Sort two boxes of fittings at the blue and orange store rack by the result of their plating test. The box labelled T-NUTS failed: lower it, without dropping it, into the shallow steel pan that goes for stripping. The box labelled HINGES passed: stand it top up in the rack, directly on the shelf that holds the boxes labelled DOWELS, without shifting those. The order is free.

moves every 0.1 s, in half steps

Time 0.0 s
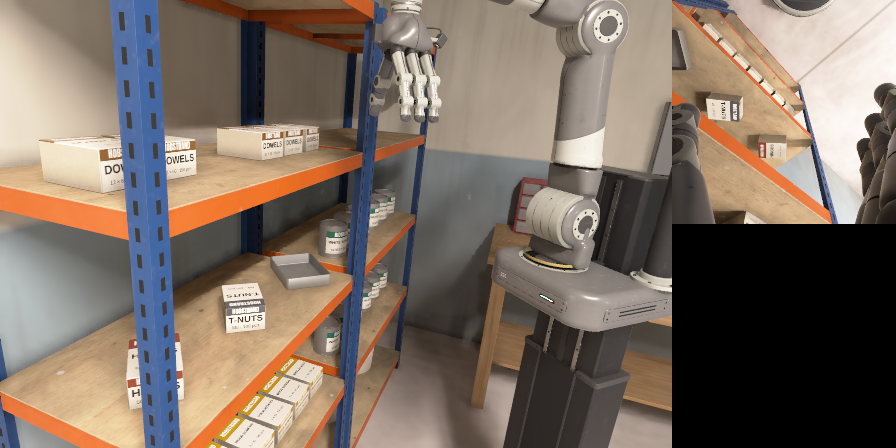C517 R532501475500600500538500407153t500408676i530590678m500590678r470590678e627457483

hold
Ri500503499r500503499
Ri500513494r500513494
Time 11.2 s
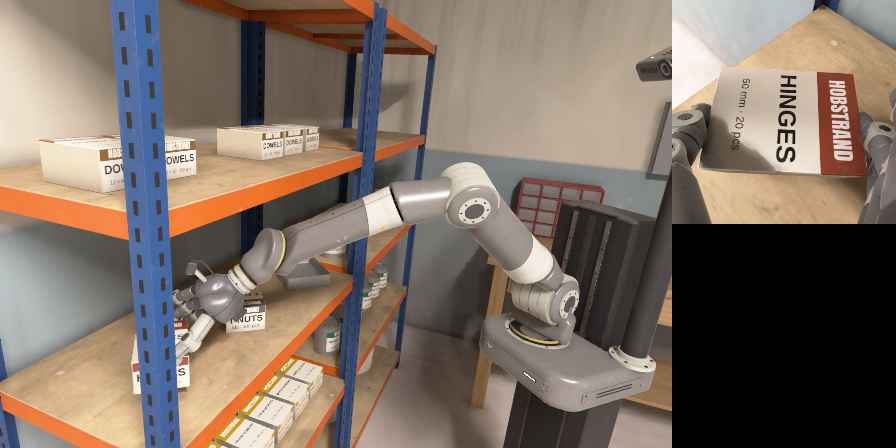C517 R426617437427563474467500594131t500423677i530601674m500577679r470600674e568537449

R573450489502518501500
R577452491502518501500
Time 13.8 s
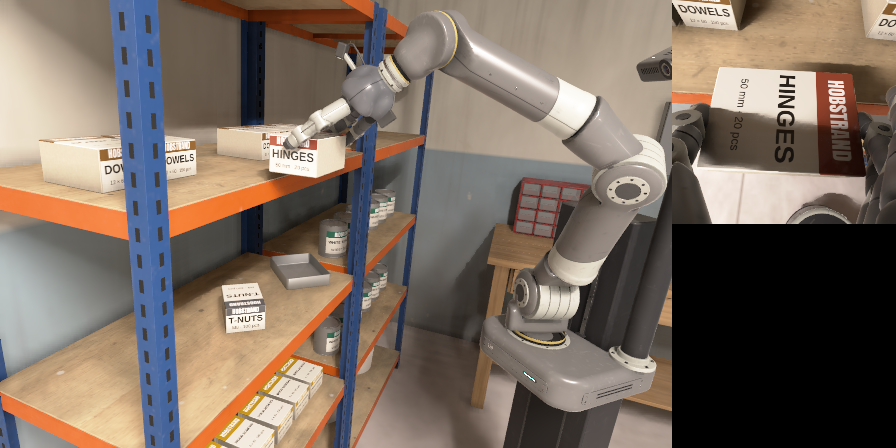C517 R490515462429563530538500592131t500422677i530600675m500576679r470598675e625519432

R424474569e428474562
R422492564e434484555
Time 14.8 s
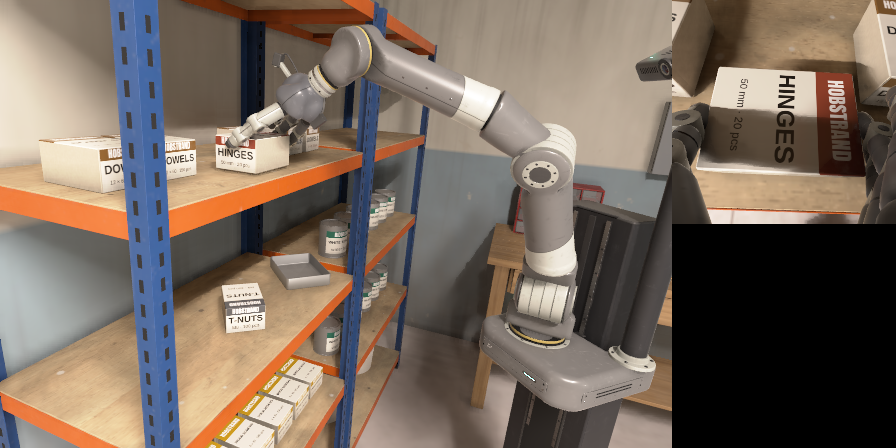C517 R461521483429563530538499592131t500422677i530600675m500576679r470595676e599518446

R502510497
hold
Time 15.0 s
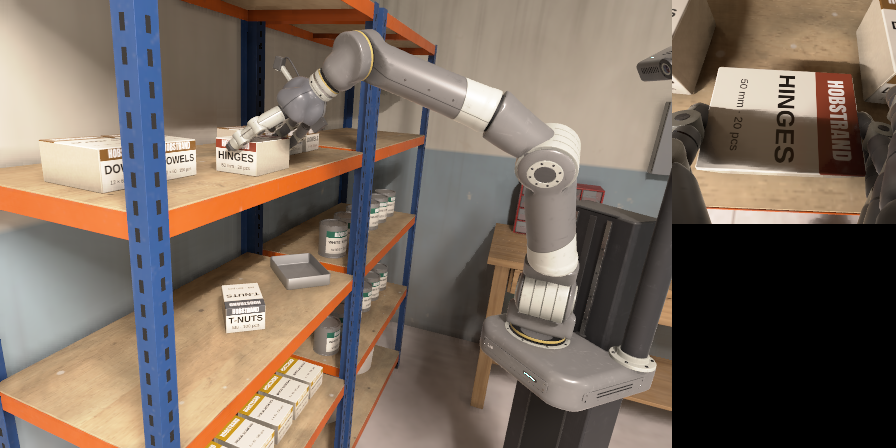C517 R461522483428563529538500593131t500421677i530600675m500576679r470594676e600518446

hold
R500504500t500515503m500474503
Rt500499500m500499500
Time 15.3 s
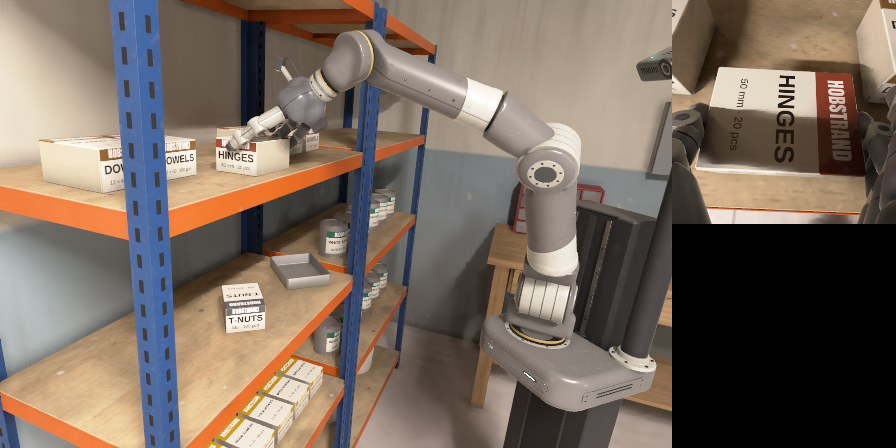C517 R461522483428563529538500593131t500421677i530600675m500576679r470594676e600518446

R500502500t500499500m500501500
Rt500498500m500502500
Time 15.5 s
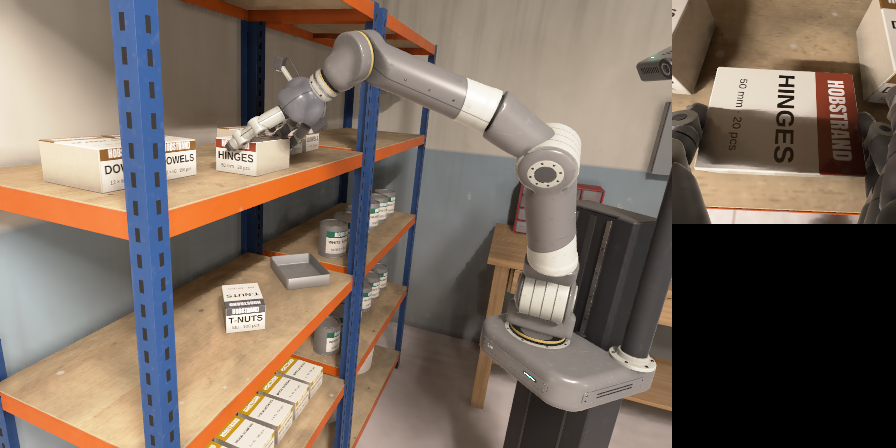C517 R461522483428563529538500593136t500419676i530600675m500578678r470594676e600518446

R499500497t500498501m500503501
R501498498t500493501i500507496m500508501r500509496
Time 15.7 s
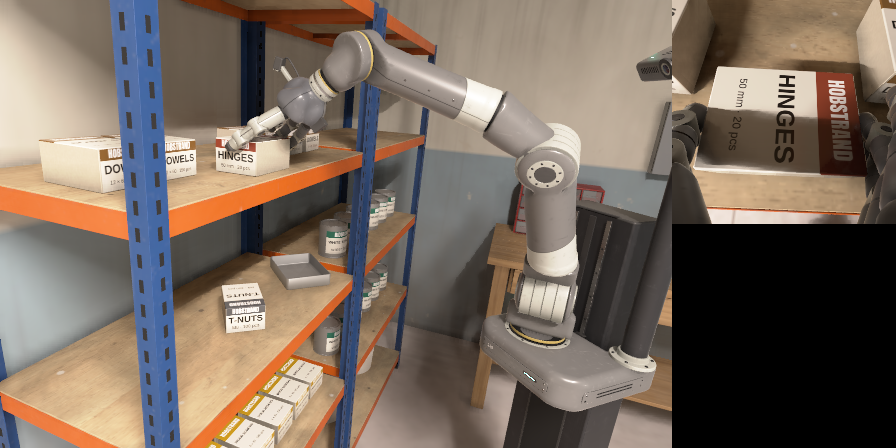C517 R461522483428563529538500593140t500417676i530600675m500580678r470594676e600518446

R510492494t500491500i500514491m500512500r500517491
R524488491t500492499i500515491m500508499r500520488
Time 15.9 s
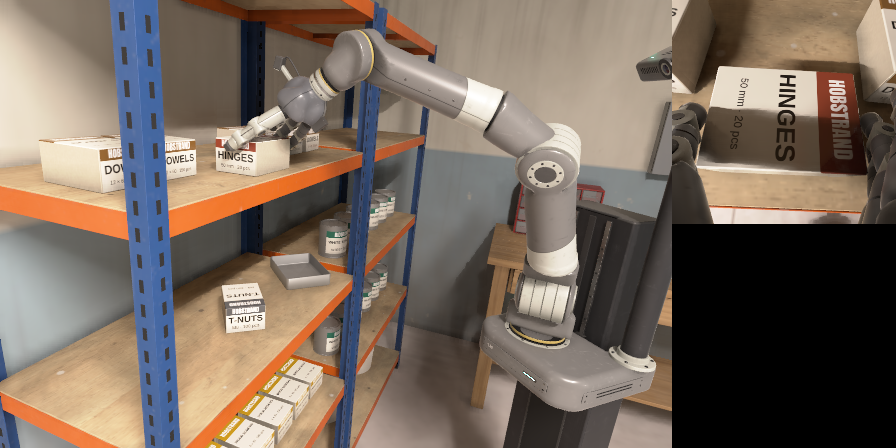C517 R462521482428563529538500593153t500412677i530605672m500587679r470602673e600518446

R541482484i500514490r500516489
R553478480503502499500i500512490r500514489
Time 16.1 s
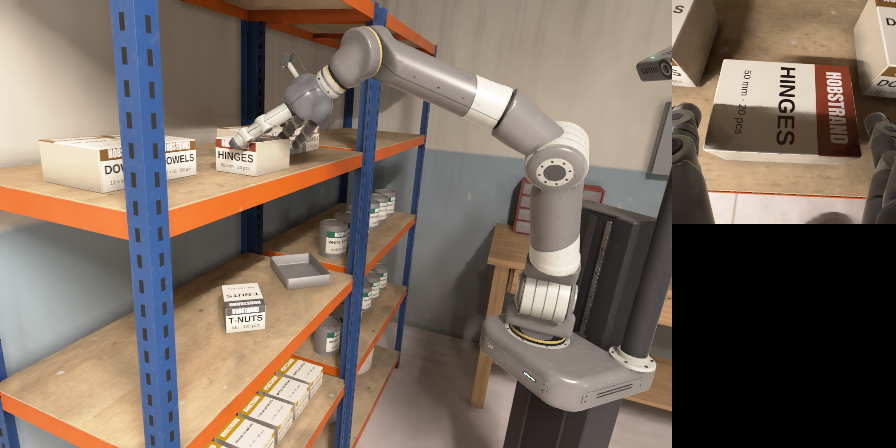C517 R466519480428563529538500593153t500408676i530615665m500590678r470614665e605516445

R565482475501504498500i500509492r500510492e553496475
R572488470500504500500i500506495r500507495e561500470
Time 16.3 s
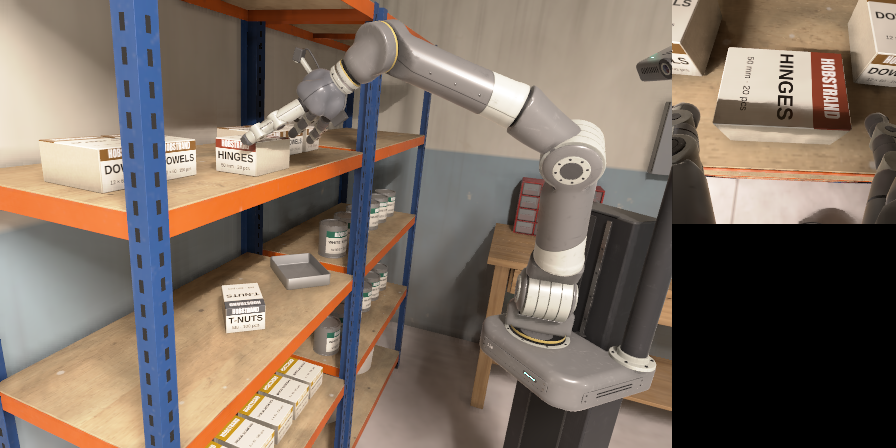C517 R473517478428563530539500592153t500407676i530621660m500590678r470621660e611516443

R573508468501508498500i500504497e566508462
R571540472501514498500r500501499
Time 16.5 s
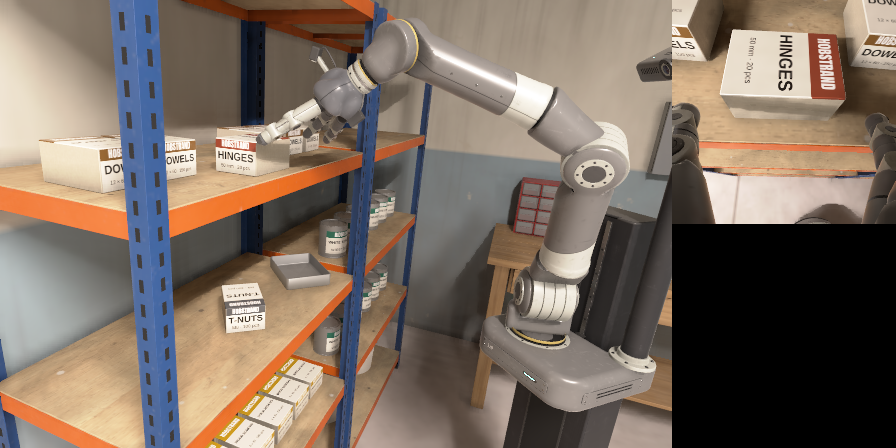C517 R481518474429562532541500591153t500407676i530624657m500590678r470625657e619516439

R566564473501520498500
R561586475501524498500
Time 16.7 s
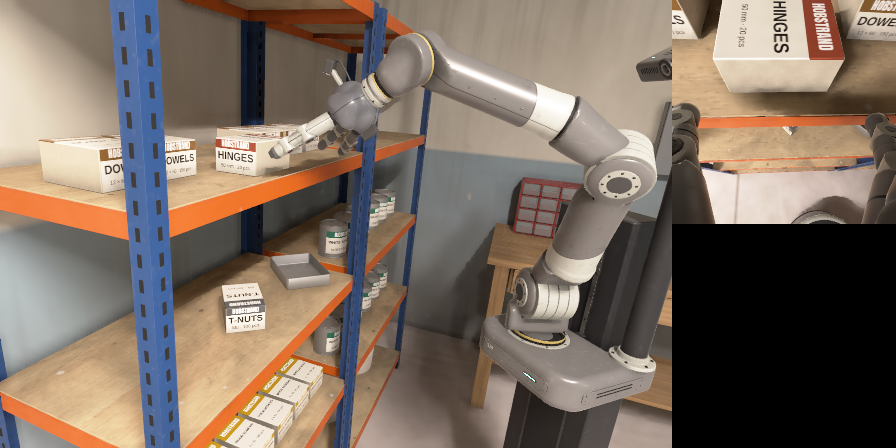C517 R489524472431562537547500588153t500408676i530625657m500590678r470624658e626520431

R550602480500528500500
R531614490502530501500
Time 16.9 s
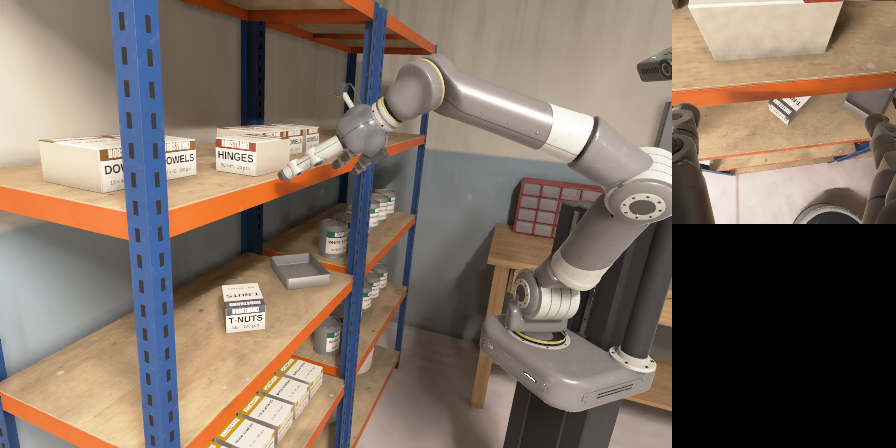C517 R495535469434562543555500583153t500408676i530625657m500590678r470624657e631526421

R512620495503534502500e489580415
R491622504503534502500
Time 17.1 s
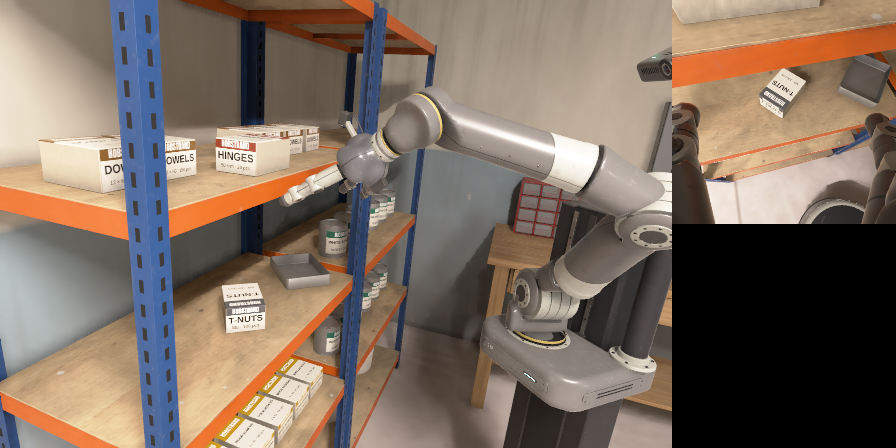C517 R496549469439560552565500576153t500408676i530625657m500590678r470624657e630535412

R477618512506532501500
R468614523506530501500
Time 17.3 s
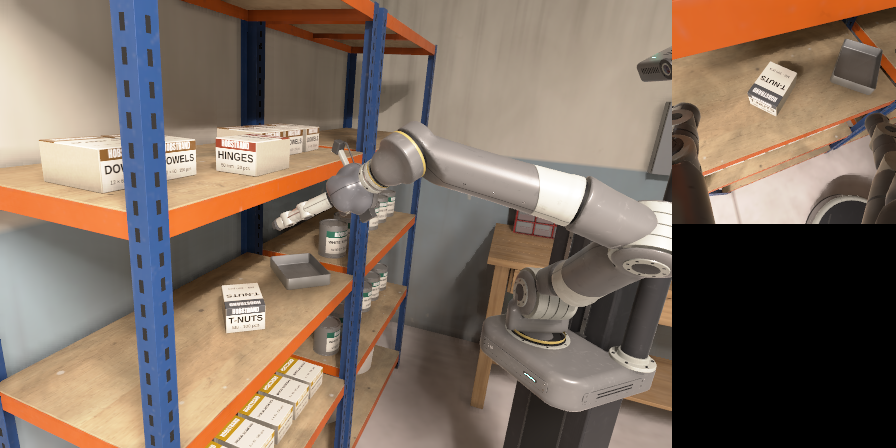C517 R494562470446559560574500567153t500408676i530625657m500590678r470624657e624545404

R460612530505528503500
R453606538504526505500
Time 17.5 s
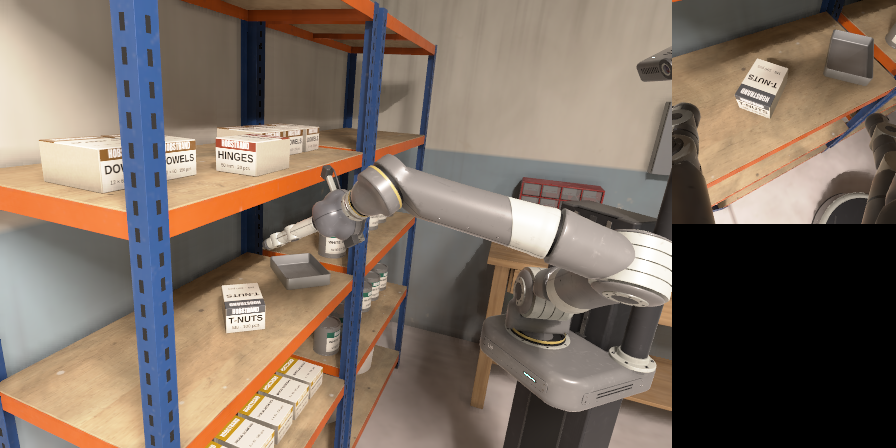C517 R490574474452557567581499558153t500408676i530625657m500590678r470624657e615555399

R446598543505522503500
R437588547503520502500
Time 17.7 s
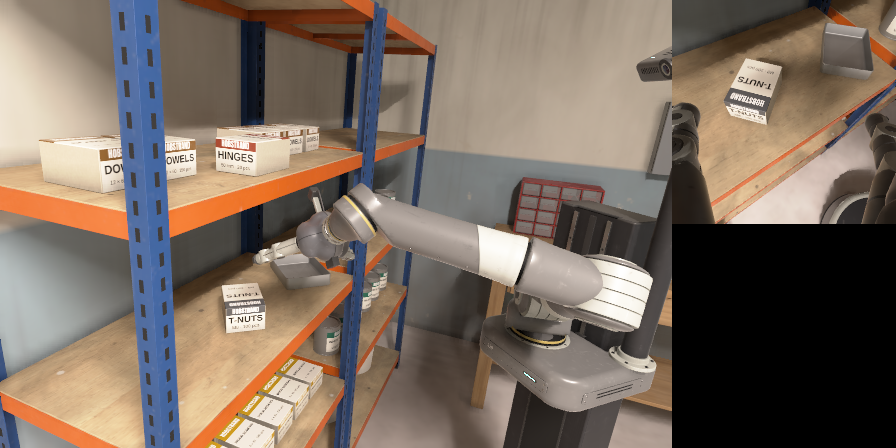C517 R484585479458555573586499550153t500408676i530625657m500590678r470624657e605564397

R427580551503520502500
R419572553502518501500
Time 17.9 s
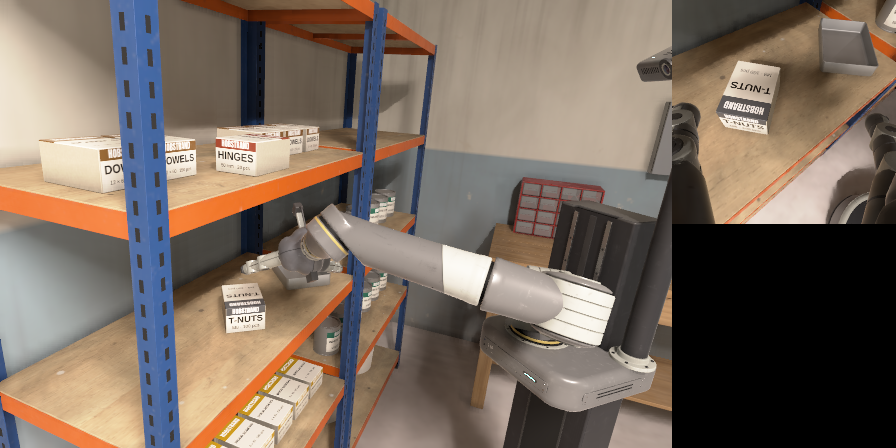C517 R476594485464553577590499543153t500408676i530625657m500590678r470624657e593572399

R416566554502516501500
R419558553502512501500
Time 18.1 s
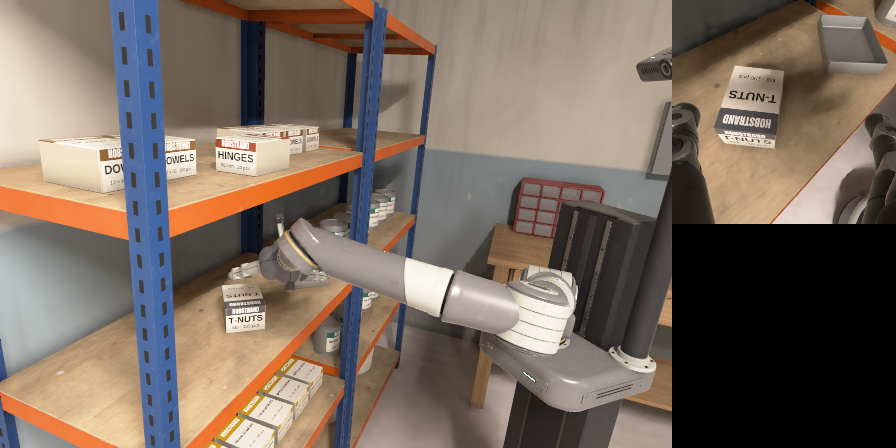C517 R467602491470553580593499536153t500408676i530625657m500590678r470624657e581578404

R425548551499508502500
R436536544499506502500
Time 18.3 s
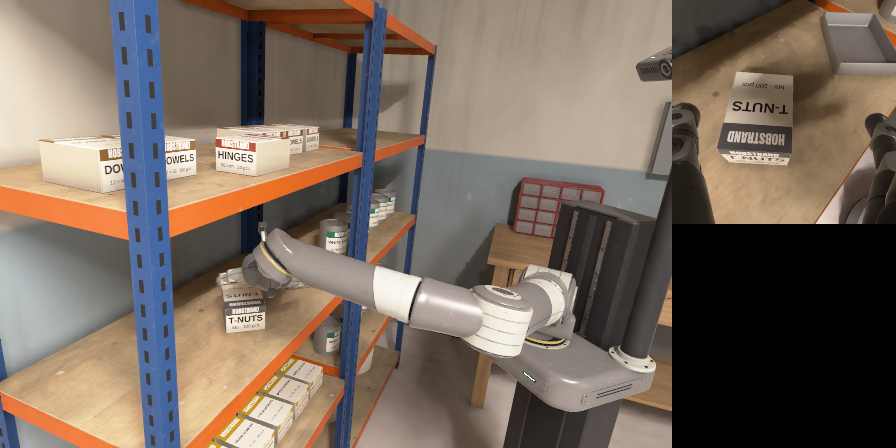C517 R459608497474552581595499532153t500408676i530625657m500590678r470624657e570583410

R449526537
R464520528497498501500
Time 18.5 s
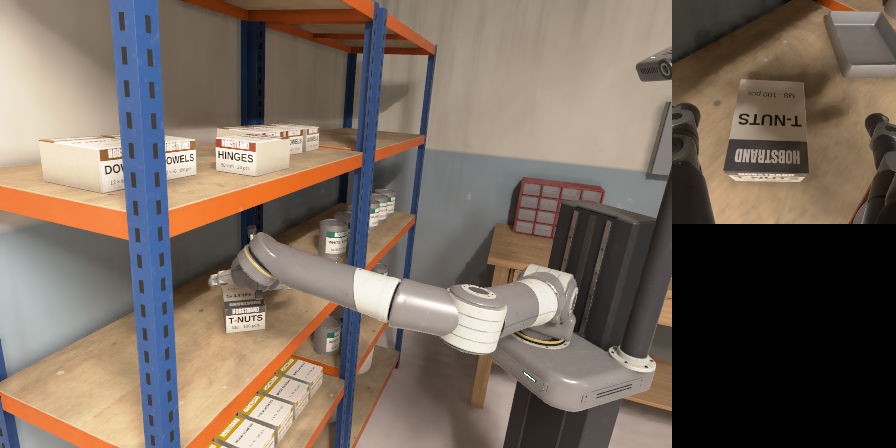C517 R453612501475552582595499530153t500408676i530625657m500590678r470624657e564586416

R477510517
R489500507
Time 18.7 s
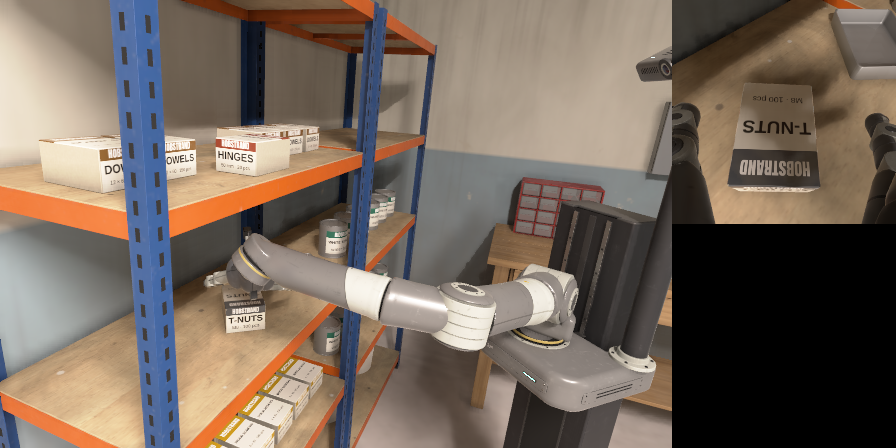C517 R450613504475553581595499530153t500408676i530625657m500590678r470624657e561586418

hold
hold
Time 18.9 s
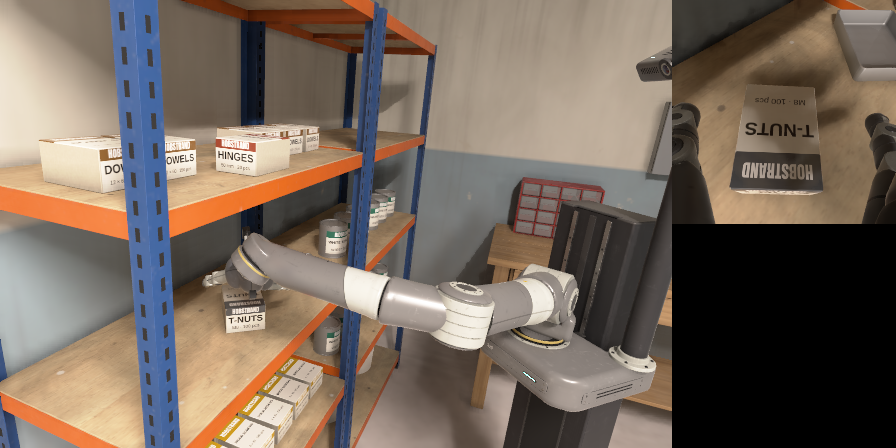C517 R450613504474553581595499531153t500408676i530625657m500590678r470624657e561586419

hold
R495524504t500505500m500495500
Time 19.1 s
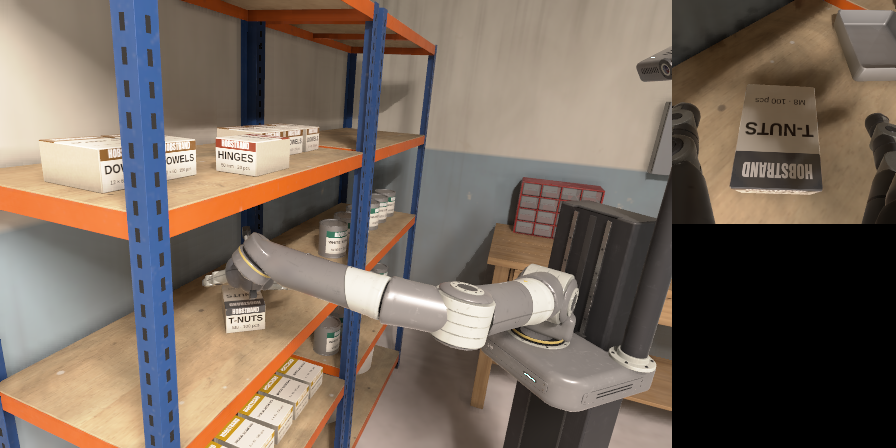C517 R450613504474553581595500531153t500408676i530625657m500590678r470624657e562586418

R493550508t500512500m500488500
R494558510m500488500
